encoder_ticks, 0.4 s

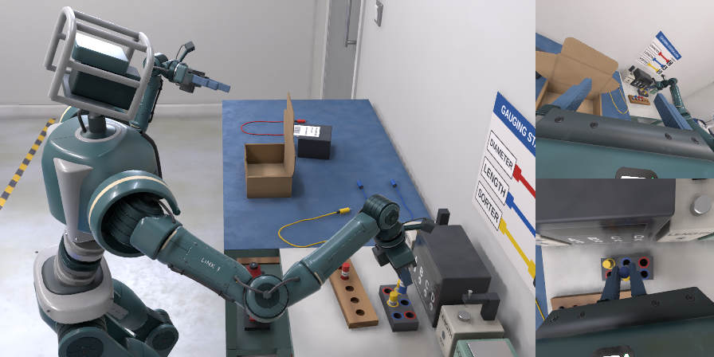R joints 58 46 -32 75 -130 92 18, 605 -424 108, 39 -7 -92, -16 -99 0, 16. L joints 25 40 30 126 -89 83 15, 426 287 325, 71 -68 -19, -57 -71 42, 110. Torso joints 364. Base. Camera -139 -1263 1003, 36 78 -51, 91 -41 2
2708,2572,1689,2905,563,3099,2254,16,2328,2505,2384,3484,1032,2992,2218,110,364,0,0,2048

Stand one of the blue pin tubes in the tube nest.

2700,2555,1677,2861,551,3057,2239,0,2328,2505,2385,3485,1032,2992,2218,110,364,0,0,2048
